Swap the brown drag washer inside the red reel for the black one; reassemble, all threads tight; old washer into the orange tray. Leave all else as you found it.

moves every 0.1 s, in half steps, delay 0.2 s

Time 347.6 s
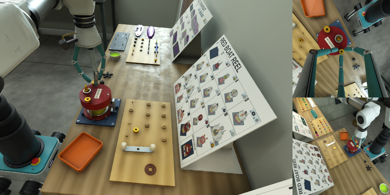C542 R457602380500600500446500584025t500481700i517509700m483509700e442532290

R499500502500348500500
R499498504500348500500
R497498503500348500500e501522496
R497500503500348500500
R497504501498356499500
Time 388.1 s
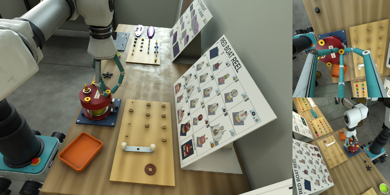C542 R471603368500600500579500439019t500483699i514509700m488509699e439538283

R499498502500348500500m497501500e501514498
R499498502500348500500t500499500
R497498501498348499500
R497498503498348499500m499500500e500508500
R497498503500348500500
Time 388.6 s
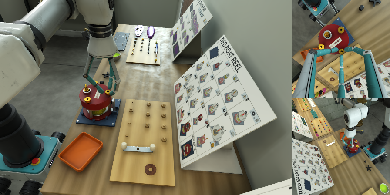C542 R471603368500600500591500542025t500481699i516510700m484510700e440540283

R497498503500348500500
R499498502500348500500
R499498502498348499500
R499498502498348499500e500508500
R497498503498348499500
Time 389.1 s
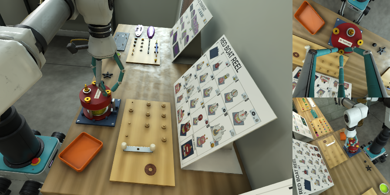C542 R471603368500600500504500600026t500481699i516510700m483510700e440542283

R497498501500348500500
R497498501500348500500
R499498502500348500500e500508500
R499498502498348499500
R499502504498348499500
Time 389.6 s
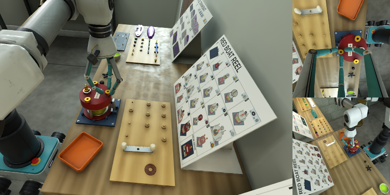C542 R471603368500600500408500539026t500481699i516510700m483510700e440545283

R497506503500348500500
R497510501500348500500e499514497
R497508501500354500500e498510495
R497504501500396500500
R499500504500444500500
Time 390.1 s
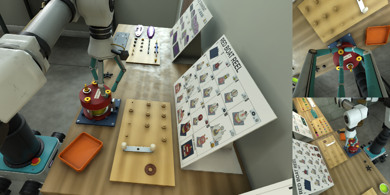C542 R471604368500600500423500436026t500481699i516510700m483510700e440547283

R499500502500480500500
hold
hold
hold
Rt500504501i495497500m504497500
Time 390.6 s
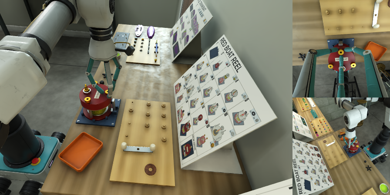C542 R471605368500600500441500419026t500481699i516510700m483510700e440547283

hold
Rt500505500i495497500m504497500
Rt500501500i495496500m505497500
Rt500502499i498498499m501499499
Rt500507498i493496497m506497498
Rt500508497i492495496m507496497
hold
R497498503500526500500
R497498503500570500500
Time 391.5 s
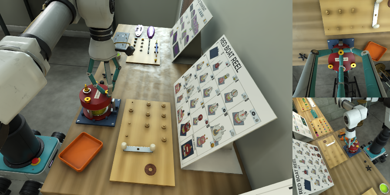C542 R471605368500600500441500419015t500485700i511507700m488507700e440547283

R497496501500612500500
R497496501498636499500
R497496501498646499500e499492497
R497498501498648499500i491497497
R497496501500648500500
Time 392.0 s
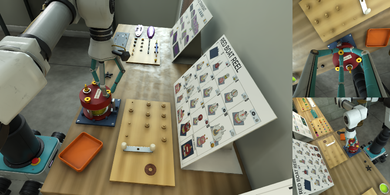C542 R471605368500600500405500468015t500485699i512506700m488507699e440547284

R497498503500648500500t500506499i491499497m506493497
R499498504500648500500e498492495
R499498504500648500500
R499496502500646500500
R499496502500646500500
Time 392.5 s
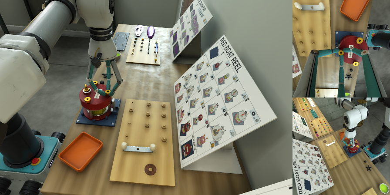C542 R471605368500600500420500560015t500486699i511506700m488508699e440546283

R499496502500648500500
R499498502498648499500t500504498i491498497m506492497e499492497
R497498501498648499500
R497496501500648500500
R498496499500648500500
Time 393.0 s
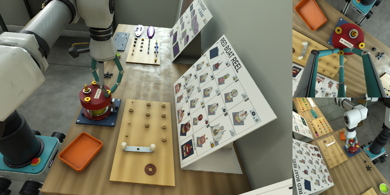C542 R471605368500600500513500599015t500486699i511507700m488508699e440545283

R498496499500648500500e498492495
R498498499500648500500t500504499i490499497
R498498499500648500500
R498496499500648500500i490498497
R498496499498646499500e497488497
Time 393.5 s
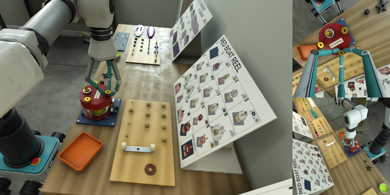C542 R471605369500600500596500527015t500486699i511507700m487508699e440543283

R498496499498622499500
R496496499498576499500
Rm508493497
R496498499500510500500
hold
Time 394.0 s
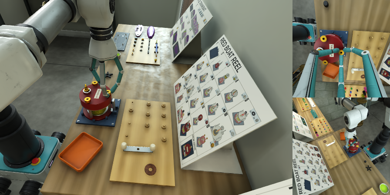C542 R471605369500600500584500446015t500486699i512506700m488507699e440541283

hold
Rt500505499i486498495m508492496
R496498500500506500500t500510497i480495493m513489494
R496498500500538500500t500511496i479495492m514489493
R496498500500576500500i479495492m515489493
